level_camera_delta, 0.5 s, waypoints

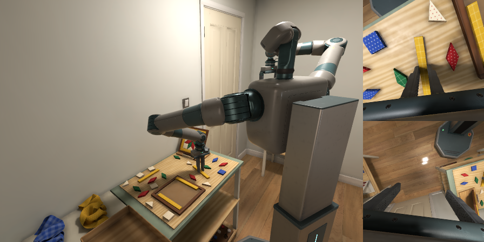R 631 231 1313, 0 100 0, -92 0 -39, 128. L 92 733 1066, 0 100 0, -86 0 -50, 22. Base. Camera 763, -2 32 95, 100 6 0

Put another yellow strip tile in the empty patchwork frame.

R500500500500500500500 L495477497500503500478 B500500500
